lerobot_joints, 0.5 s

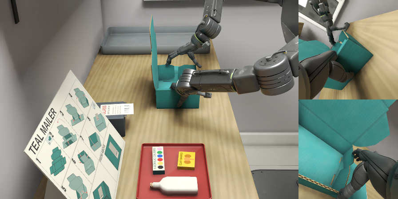R joints 97 36 -118 116 42 -71 105, 513 -119 66, 4 0 -100, 99 -16 4, 81, tips 12 -30 90, 19 110 90, 3 105 95, -10 102 95, -24 99 77. L joints 73 49 -96 89 125 -34 -82, 537 126 25, 26 -20 -94, 1 98 -21, 6, tips 13 -31 104, 18 -49 104, 4 -50 104, -11 -53 101, -24 -55 92. Torso joints 680. Camera 569 1424 719, 5 -88 -46, -100 -5 -3
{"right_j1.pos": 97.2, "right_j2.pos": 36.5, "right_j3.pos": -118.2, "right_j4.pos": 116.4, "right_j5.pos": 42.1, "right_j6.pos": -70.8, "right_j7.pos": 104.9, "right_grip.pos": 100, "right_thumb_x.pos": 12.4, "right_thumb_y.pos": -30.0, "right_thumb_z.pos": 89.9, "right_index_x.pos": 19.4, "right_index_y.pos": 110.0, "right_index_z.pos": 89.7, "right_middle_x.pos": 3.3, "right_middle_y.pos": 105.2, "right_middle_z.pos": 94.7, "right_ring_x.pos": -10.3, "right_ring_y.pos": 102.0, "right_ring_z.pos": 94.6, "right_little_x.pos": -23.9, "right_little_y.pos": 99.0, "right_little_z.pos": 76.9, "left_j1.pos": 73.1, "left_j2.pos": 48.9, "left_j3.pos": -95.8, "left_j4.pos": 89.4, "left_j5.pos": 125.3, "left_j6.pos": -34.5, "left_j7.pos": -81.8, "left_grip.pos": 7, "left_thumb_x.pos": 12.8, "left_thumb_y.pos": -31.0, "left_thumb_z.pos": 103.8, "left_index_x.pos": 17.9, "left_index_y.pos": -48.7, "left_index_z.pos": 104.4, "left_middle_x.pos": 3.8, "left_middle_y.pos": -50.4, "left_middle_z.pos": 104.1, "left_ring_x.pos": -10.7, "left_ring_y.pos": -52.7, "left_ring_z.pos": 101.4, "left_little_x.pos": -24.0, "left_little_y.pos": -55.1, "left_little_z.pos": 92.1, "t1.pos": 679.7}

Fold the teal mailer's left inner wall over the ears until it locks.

{"right_j1.pos": 96.2, "right_j2.pos": 36.2, "right_j3.pos": -118.7, "right_j4.pos": 116.3, "right_j5.pos": 40.5, "right_j6.pos": -71.0, "right_j7.pos": 106.0, "right_grip.pos": 100, "right_thumb_x.pos": 13.2, "right_thumb_y.pos": -25.0, "right_thumb_z.pos": 93.2, "right_index_x.pos": 17.9, "right_index_y.pos": 105.8, "right_index_z.pos": 92.5, "right_middle_x.pos": 3.7, "right_middle_y.pos": 104.5, "right_middle_z.pos": 95.0, "right_ring_x.pos": -10.4, "right_ring_y.pos": 102.7, "right_ring_z.pos": 94.1, "right_little_x.pos": -23.7, "right_little_y.pos": 99.0, "right_little_z.pos": 76.9, "left_j1.pos": 71.7, "left_j2.pos": 48.1, "left_j3.pos": -95.7, "left_j4.pos": 87.9, "left_j5.pos": 125.0, "left_j6.pos": -33.9, "left_j7.pos": -83.0, "left_grip.pos": 0, "left_thumb_x.pos": 14.5, "left_thumb_y.pos": -43.1, "left_thumb_z.pos": 99.1, "left_index_x.pos": 16.9, "left_index_y.pos": -44.1, "left_index_z.pos": 103.5, "left_middle_x.pos": 3.2, "left_middle_y.pos": -49.1, "left_middle_z.pos": 104.0, "left_ring_x.pos": -10.8, "left_ring_y.pos": -52.7, "left_ring_z.pos": 101.4, "left_little_x.pos": -23.3, "left_little_y.pos": -53.3, "left_little_z.pos": 92.0, "t1.pos": 678.7}
